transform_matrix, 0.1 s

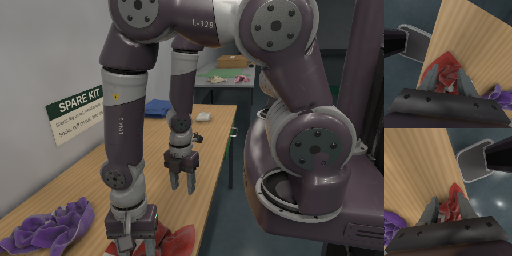R 337 -54 945, 1 0 -100, -98 20 -1, 46. L 364 206 947, 1 -1 -100, 98 22 1, 47. Base. Camera 136 547 1401, 24 -89 -38, -97 -24 -5
right matrix: -0.205 -0.979 0.007 0.337 -0.979 0.205 -0.002 -0.054 0.000 -0.007 -1.000 0.945; gripper: 0.046
left matrix: -0.215 0.977 0.007 0.364 0.977 0.215 -0.006 0.206 -0.008 0.006 -1.000 0.947; gripper: 0.047
base: 0.000 0.000 0.000

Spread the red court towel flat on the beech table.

right matrix: -0.181 -0.983 0.009 0.335 -0.983 0.181 0.002 -0.052 -0.003 -0.008 -1.000 0.940
left matrix: -0.181 0.983 0.011 0.363 0.983 0.181 -0.001 0.207 -0.003 0.011 -1.000 0.942
